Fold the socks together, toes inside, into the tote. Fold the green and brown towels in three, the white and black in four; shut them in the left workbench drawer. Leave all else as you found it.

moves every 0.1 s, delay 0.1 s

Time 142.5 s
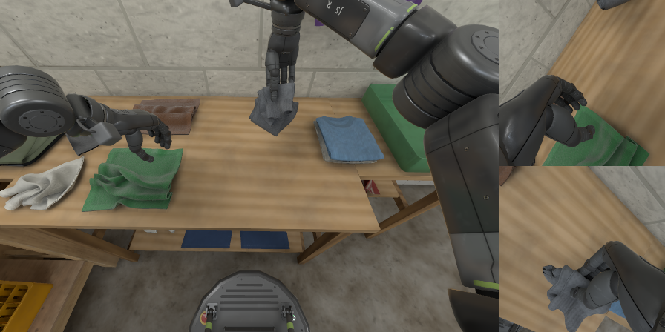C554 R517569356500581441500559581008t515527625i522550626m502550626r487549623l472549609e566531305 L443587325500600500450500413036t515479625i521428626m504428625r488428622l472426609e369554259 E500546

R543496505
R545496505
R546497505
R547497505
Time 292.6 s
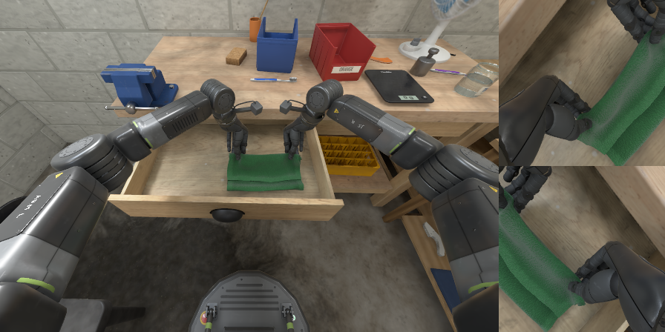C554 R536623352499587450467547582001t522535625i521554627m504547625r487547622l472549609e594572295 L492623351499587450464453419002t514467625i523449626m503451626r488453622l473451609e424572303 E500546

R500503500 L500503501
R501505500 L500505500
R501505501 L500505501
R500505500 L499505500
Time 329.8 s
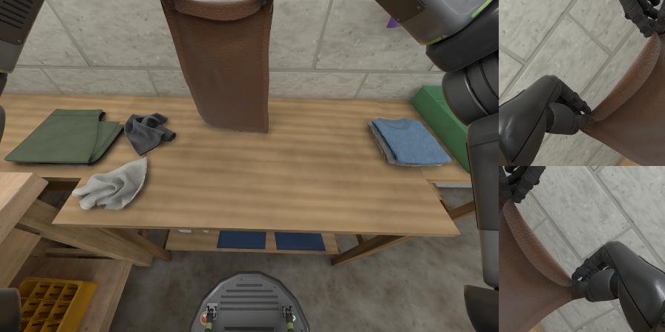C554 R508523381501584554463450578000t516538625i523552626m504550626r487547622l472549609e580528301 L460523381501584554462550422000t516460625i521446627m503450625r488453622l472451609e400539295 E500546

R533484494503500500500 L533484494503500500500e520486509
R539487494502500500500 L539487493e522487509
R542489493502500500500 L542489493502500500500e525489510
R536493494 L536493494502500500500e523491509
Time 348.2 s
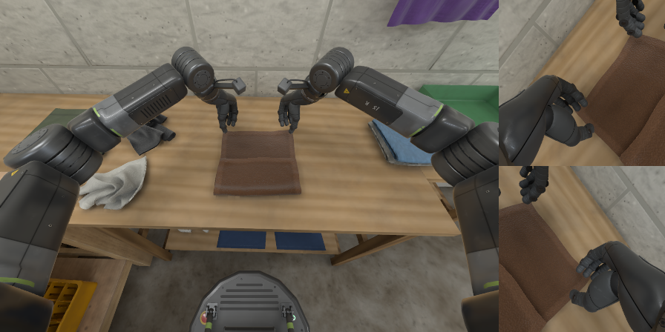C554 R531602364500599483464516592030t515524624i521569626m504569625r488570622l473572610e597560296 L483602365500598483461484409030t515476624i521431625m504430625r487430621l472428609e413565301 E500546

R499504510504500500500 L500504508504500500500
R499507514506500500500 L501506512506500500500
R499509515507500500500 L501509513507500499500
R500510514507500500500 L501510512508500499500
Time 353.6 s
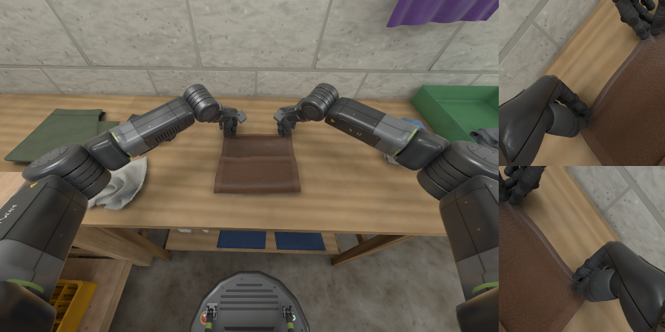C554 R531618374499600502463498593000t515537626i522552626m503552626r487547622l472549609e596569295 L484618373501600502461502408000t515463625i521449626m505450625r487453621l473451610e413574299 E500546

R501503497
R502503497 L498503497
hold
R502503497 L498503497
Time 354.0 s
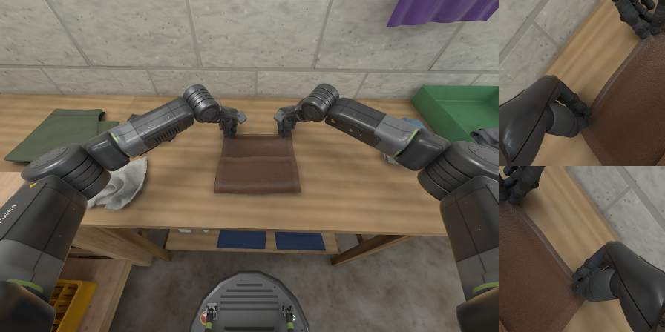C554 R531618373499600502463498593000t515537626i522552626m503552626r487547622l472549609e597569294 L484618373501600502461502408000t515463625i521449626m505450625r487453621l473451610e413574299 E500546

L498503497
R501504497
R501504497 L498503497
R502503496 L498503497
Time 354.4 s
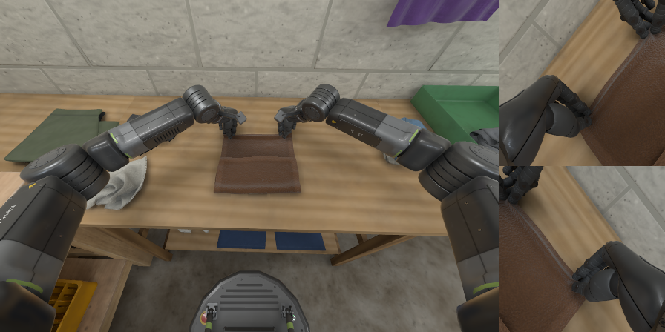C554 R531618373499600502463498593000t515537625i522552626m503552626r487547622l472549609e597569294 L484618373501600502461502408000t515463625i521449626m505450625r487453621l473451610e413574299 E500546

L498503497
hold
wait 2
R501499497500500500500 L498499497500499500500
R501494495501500499500 L498494496501499500500
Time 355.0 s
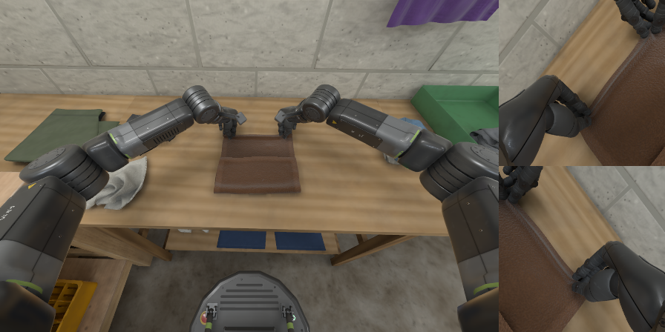C554 R532618373499600502463498593000t515537626i522552626m503552626r487547622l472549609e598569294 L484618372501600502461502408000t515463625i521449626m505450625r487453621l473451610e412574299 E500546

R501488492503500499500 L498487494502500501500
R500482491504500499500 L498481493504500501500
R500479489504500500500 L499479491504500501500
R500480489504500500500 L499481490504500500500
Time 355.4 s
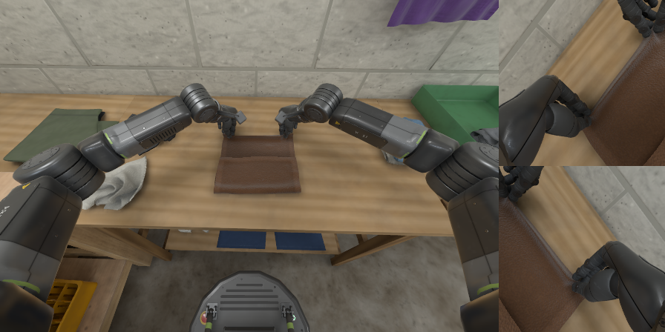C554 R532615370500600505463496593000t515537625i522552626m503552626r487547622l472549609e600568292 L483614370500600505462504408000t515463625i521449626m505450625r487453621l473451610e410573298 E500546

R501483488504501500500 L499483489504500500500
R500484487505500500500 L500484488505500500500
R500485485506500500500 L500485486506500500500
R500485484506500500500 L499485485506500500500
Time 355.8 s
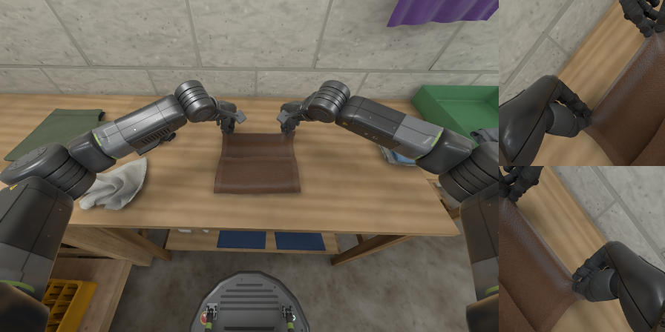C554 R532608366500599510464490593000t515537625i522552626m503552626r487547622l472549609e604566290 L483608367500599510462510408000t515463625i521449626m505450625r487453621l473451610e407572297 E500546

R500486482506500499500 L499486483506500500500
R500487482506500499500 L499487483506500500500
R500488481507500500500 L500488481507500500500
R500489480506500500500 L500488480507500501500e491497495
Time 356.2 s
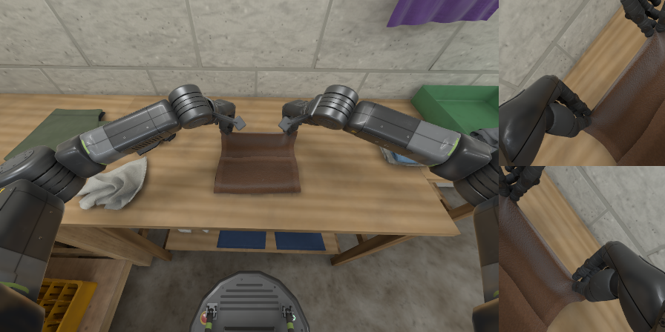C554 R532603361501598519463483591000t515537625i522553626m503552626r487547622l472549609e608565287 L483603361501598519462518409000t515463625i521449626m505450625r487453621l473451610e403572295 E500546

R500489478506500500500 L499489478506500501500
R500490478506500500500 L499490478506500500500
R500493482505500500500 L499493481505500500500
R500495487504500500500 L500495485504500500500
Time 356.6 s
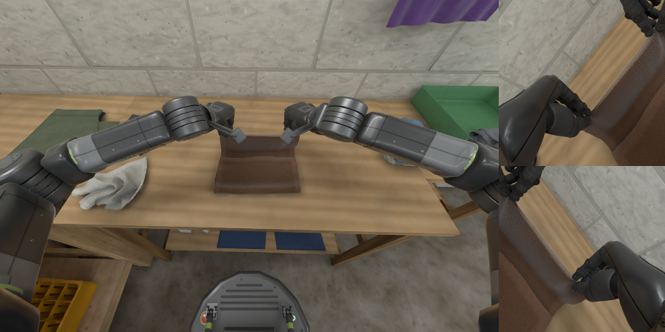C554 R532599353500596527464475590000t515537625i522553626m503552626r487547622l472549609e612565284 L483599354500596527462525411000t515463625i521449626m505450625r487453621l473451610e399572293 E500546

R500496493 L499497492
hold
R500499499
hold
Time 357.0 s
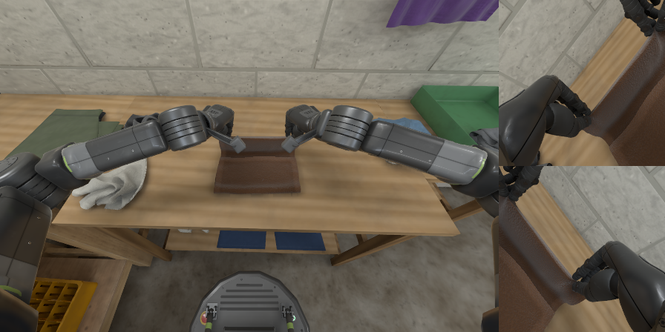C554 R532598350500595531464472589000t515537625i522553626m503552626r487547622l472549609e613566282 L483598351500595531462529412000t515462625i521449626m505450625r487453621l473451610e398572292 E500546

hold
R500499494 L500499494
R500499490 L500500490
R500500484 L500500484
R500501481 L499501481
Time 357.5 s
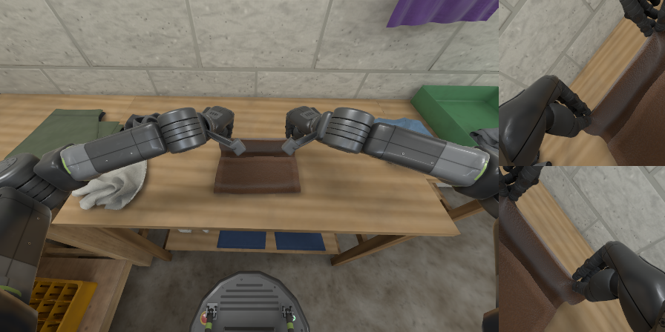C554 R532598348500595530464472589000t515537625i522553626m503552626r487547622l472549609e614566282 L483598348500595531462529412000t515462625i521449626m505450625r487453621l473451610e398572291 E500546

R500502480 L500501480
R500502480 L500502481
R500503481 L500503481
R500504481 L499504481e496501497
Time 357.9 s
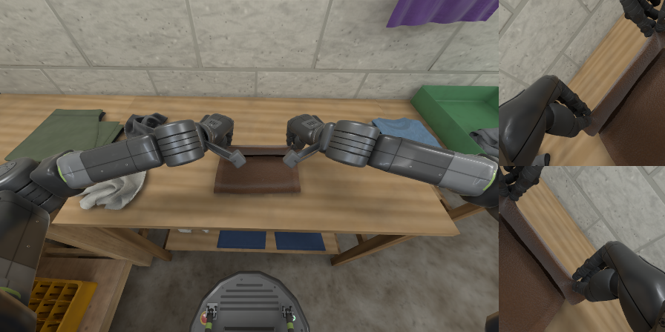C554 R532599341500595531464472589000t515537625i522553626m503552626r487547622l472549609e616566279 L483599341500595531462529412000t515462625i521449626m505450625r487453621l473451610e397574290 E500546

R500504482 L499504482
R500504483 L499505483
R500505484 L500507483
R500508484 L500508484
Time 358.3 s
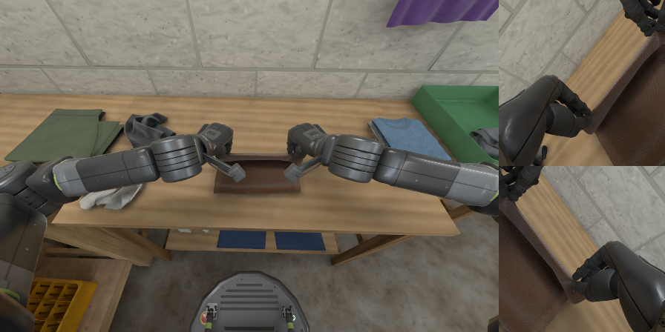C554 R532601334500595531464472589000t515537625i522553626m503552626r487547622l472549609e617567277 L483601335500595531462529412000t515462625i521449626m505450625r487453621l473451610e395575289 E500546

R500510484 L500509484
R500511484 L499510485
R500512485 L499512485
R500514486 L499514486
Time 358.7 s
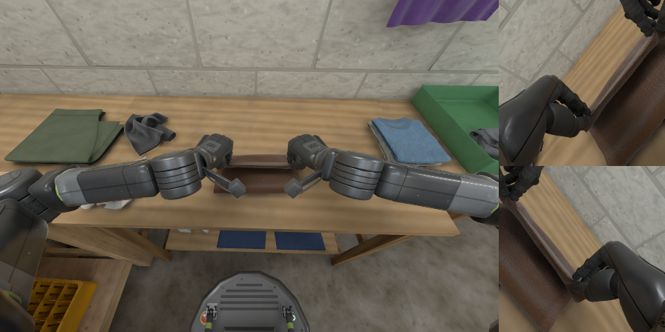C554 R532605329500595530464472589000t515537625i522553626m503552626r487547622l472549609e618570275 L483604329500595531462529412000t515462625i521449626m505450625r487453621l473451610e395578287 E500546

R500515487 L500515486
R500515487 L500515488
R500513490 L500513490
R500509492 L499510492
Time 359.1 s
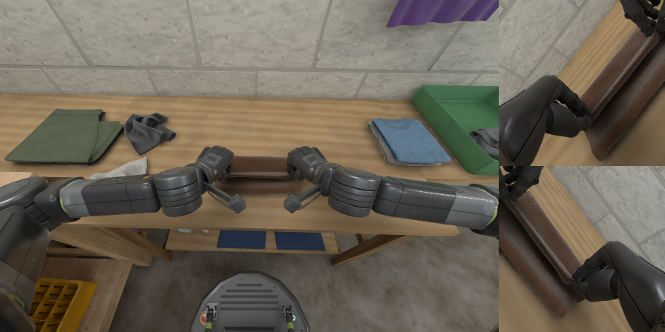C554 R532611324500595530464472589000t515537625i522553626m503552626r487547622l472549609e619573273 L483610325500595531462528412000t515462625i521449626m505450625r487453621l473451610e395582285 E500546

R500505496
L499502498
hold
hold
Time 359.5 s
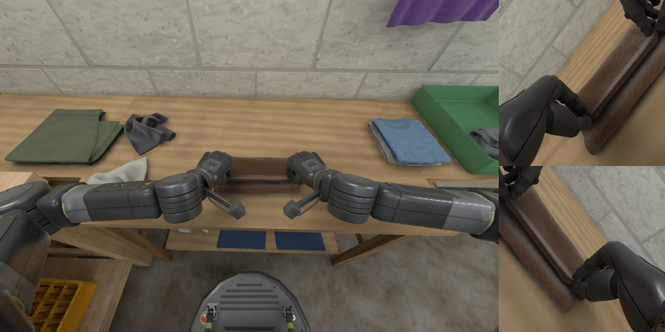C554 R532613323500595530464472589000t515537625i522553626m503552626r487547622l472549609e619575272 L483613323500595531462528412000t515462625i521449626m505450625r487453621l473451610e394583284 E500546

hold
R499498498t503530487i497483493m501493496r500502500l500502500 L500498498t503472488i499516493m500506496r500498500l499498500
R499498496t501513494i498496497m501502498r500508500l499510501 L499498496t502488495i500502498m499496499r499489501l498490501
R500498495t500494498i499511500m500512499r499517500l499517501 L499498495499500500500t501507499i501488500m499485500r499483501l498483501
R500499495t500486499i500515500m500515500r500519500l500517500 L499499495t501514500i503484499m500486500r500483500l500483500e498496501
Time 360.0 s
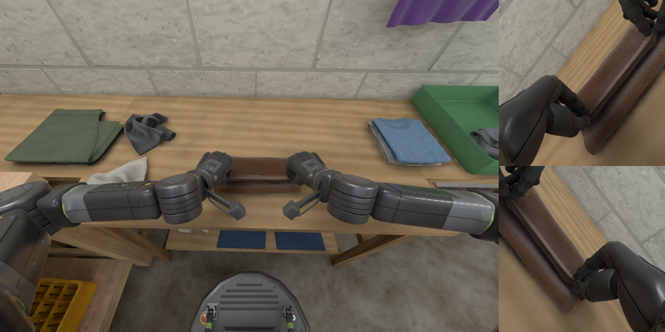C554 R531612322500595530464472589001t515538625i521554626m504554625r487552622l471554610e619575272 L483612323500595531462528412000t514461624i519446626m504447625r487448622l471446610e394583284 E500546

R500499495t500483500i500518499m500516500 L500498496t501518501i501483499m500484501r501490499
R499498495499499499500t500489501i500510499m500508500r501508500l501508499 L500498496t500511500i501490499m500492500r501492499l501494499
R499498495i500503499l501505500 L500498495t500504500i500497500m500496500l501495499
R499498496t500501500i500499500m500499500 L500498495499501499500
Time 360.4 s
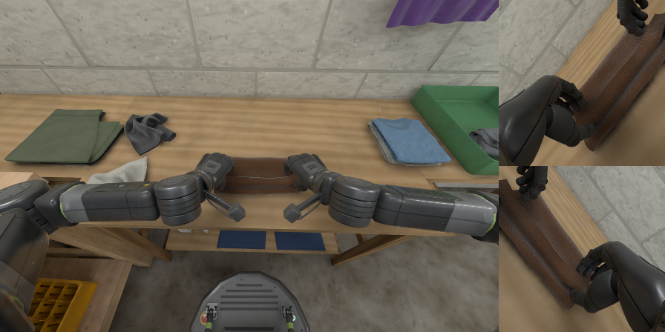C553 R532613321501595530463473589032t515523624i521571625m504570625r488569622l472570609e619575272 L483612321500595530462527412032t515477624i521430625m504430625r488433621l472431610e394583284 E500546

R499498496t500501500 L500498495t500499500
R500498496499500500500i500499500 L499498496499500500500
R500498495 L500499495
R500498496 L500498496
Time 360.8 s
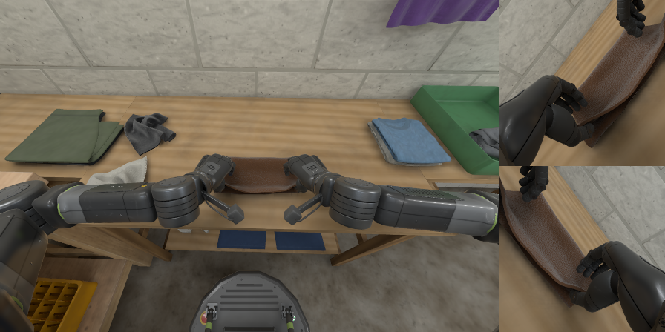C553 R532612319501596529463474589030t515524624i521570625m504569625r488570622l472572609e619574272 L483612320500596529462526412031t515476624i521430625m504430625r488431621l473428609e394583284 E500546

R499498495 L500499496499500500500
R499499496 L499498496
R499499497
R500499498499500500500
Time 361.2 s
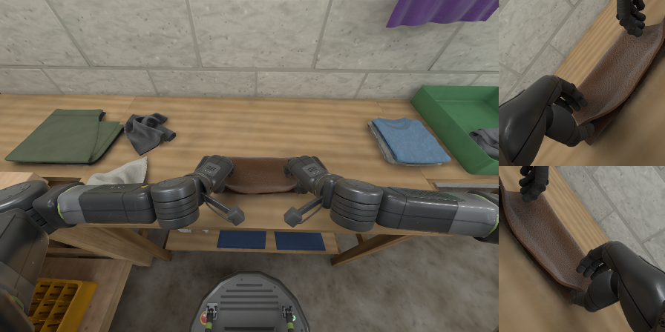C554 R531612318501596529463474589030t515524624i521569625m504569625r488570622l472572609e619574272 L483612319500596528462526411030t515476624i521430625m504430625r488431621l473428609e394583284 E500546

hold
hold
hold
R500491498498500500500 L500492497498501500500
R501483496496500501500 L499484495495501500500
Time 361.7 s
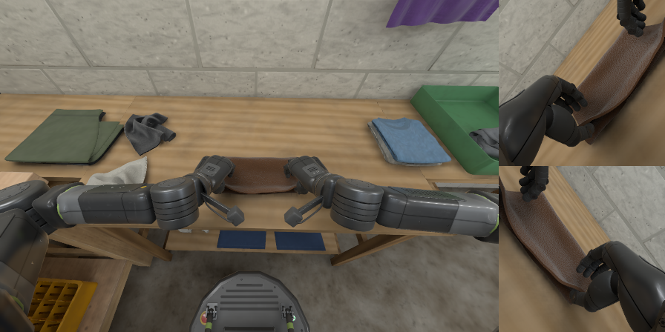C554 R531612318501596528463475589030t515524624i521569625m504569625r488570622l472572609e619574272 L483612318500596528462526411030t515476624i521430625m504430625r488431621l473428609e394583284 E500546

R502475497493501501500 L498476496492500500500
R503474499490501501500 L498474499490500500500
R503475504489501500500 L497475505490500500500
R504478510489500500500 L496478510490500500500
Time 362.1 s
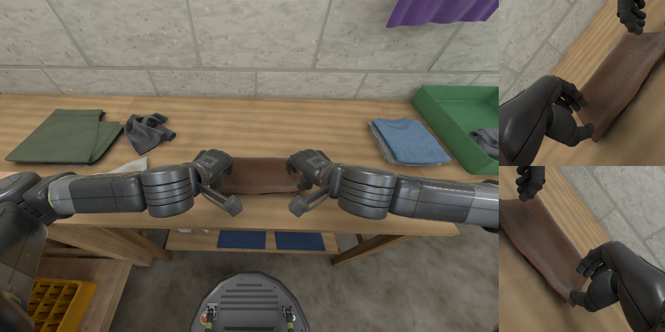C553 R532605317500598520464482591030t515524624i521569625m504569625r488570622l472572609e620569274 L482605317500598519461517410030t515476624i521430625m504430625r488431621l473428609e394578287 E500546

R505481518490500500500 L495481518490500500500
R505483525490500500500 L495483525490500500500
R505486533490500500500 L495486534490500500500
R505489538490499500500 L494489539490500500500e506486509
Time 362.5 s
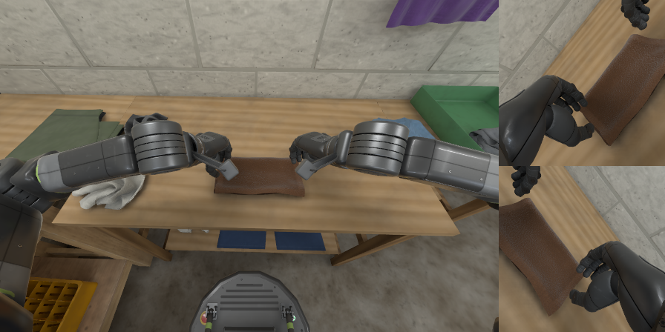C553 R534598323500600506464495593030t515524624i521569625m504569625r488570622l472572609e619563277 L481598323500600505461505408030t515476624i521430625m504430625r488431621l473428609e395572289 E500546

R505492536492500500500 L495493536492500500500
R504495528495500500500 L496495528495500500500
R502498514 L498497515497500500500
R501498505 L498498505
